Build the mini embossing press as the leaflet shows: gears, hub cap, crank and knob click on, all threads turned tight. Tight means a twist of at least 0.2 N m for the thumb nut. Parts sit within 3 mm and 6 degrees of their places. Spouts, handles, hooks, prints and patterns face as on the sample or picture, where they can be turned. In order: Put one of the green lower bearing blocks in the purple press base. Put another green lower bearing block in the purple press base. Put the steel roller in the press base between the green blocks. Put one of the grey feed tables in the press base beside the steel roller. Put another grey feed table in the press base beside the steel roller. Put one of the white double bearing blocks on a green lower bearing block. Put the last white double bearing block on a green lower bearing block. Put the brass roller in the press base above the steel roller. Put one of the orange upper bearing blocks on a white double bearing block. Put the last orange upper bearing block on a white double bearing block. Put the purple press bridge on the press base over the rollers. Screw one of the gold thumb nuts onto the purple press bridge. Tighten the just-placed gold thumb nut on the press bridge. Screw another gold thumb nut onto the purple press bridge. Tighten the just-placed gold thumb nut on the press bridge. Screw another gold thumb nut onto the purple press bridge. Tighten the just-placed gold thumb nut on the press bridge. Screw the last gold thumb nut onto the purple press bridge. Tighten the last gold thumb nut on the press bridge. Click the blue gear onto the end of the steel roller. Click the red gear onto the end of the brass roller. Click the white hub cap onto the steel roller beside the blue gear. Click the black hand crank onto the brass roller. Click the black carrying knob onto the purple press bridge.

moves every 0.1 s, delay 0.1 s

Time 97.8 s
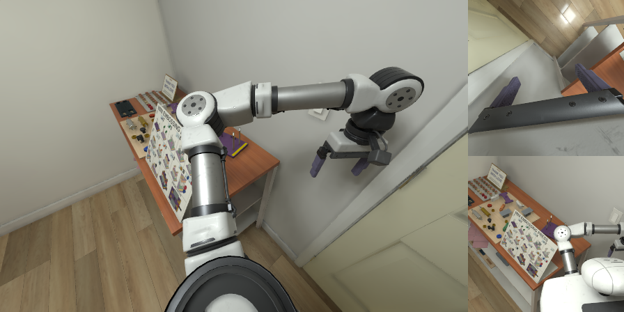C543 R572584326500600501400500495110e484543332 E497544

hold
E510505
E535517
E565533
E586543
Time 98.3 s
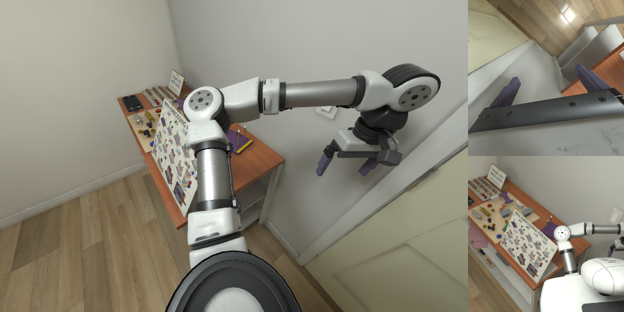C545 R578583322500600501400500501110e491543334 E501546

E587544
E565533
hold
hold
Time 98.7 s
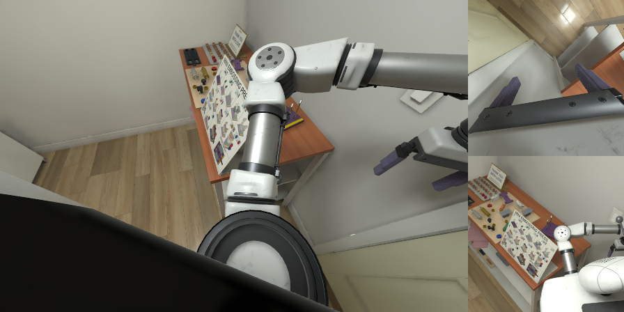C555 R603580295501600500406500534110e524540335 E520555

hold
hold
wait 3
R500497500e500497500
R500490500e500490500
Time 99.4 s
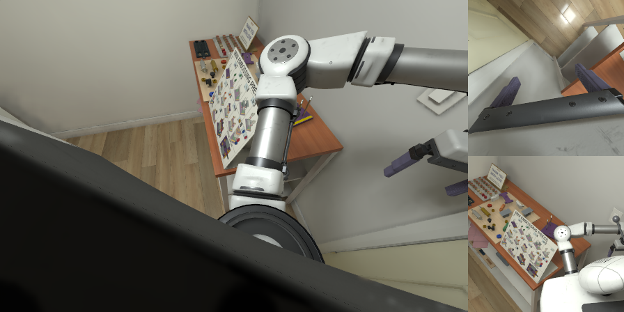C556 R605580292501600500407500537110e527540334 E522556

R500481500e500482500
R500475500e500477499
R500474500e500477499
R500477500e500478499
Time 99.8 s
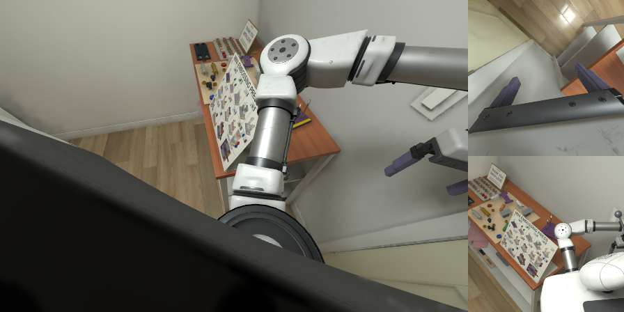C556 R605579292501600501407500537110e527539334 E522556

R500480500e500480500
R500481500e500481500
R500482500e500482501
R500487500e500483502
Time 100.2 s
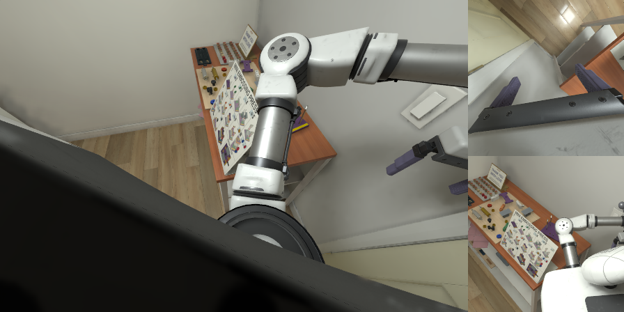C556 R605578292501600500407500537110e527539334 E522556

hold
hold
hold
hold
